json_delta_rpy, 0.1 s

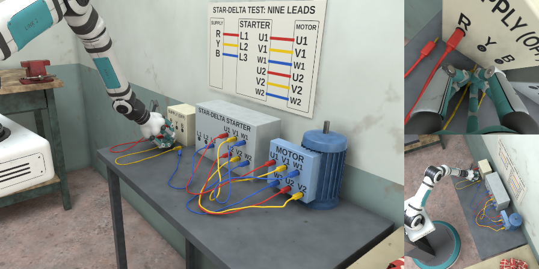R 740 225 23, 68 -13 -73, -40 -89 -22, 7, tips 0 -11 140, 6 -3 137, 6 7 139, -3 13 141, -11 -9 141. Base. Camera -56 -674 493, 69 63 -35, 68 -74 0

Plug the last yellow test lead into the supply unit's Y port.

{"arm": {"position": {"x": -3.4, "y": 3.2, "z": 10.6}, "grip": 0.00, "thumb": {"thumb_x": 0.0, "thumb_y": -2.5, "thumb_z": 2.0}, "index": {"index_x": 3.0, "index_y": -1.0, "index_z": 3.0}, "middle": {"middle_x": 2.0, "middle_y": 2.5, "middle_z": 2.5}, "ring": {"ring_x": -2.0, "ring_y": 3.0, "ring_z": 3.0}, "little": {"little_x": -3.5, "little_y": -1.5, "little_z": 3.0}}}
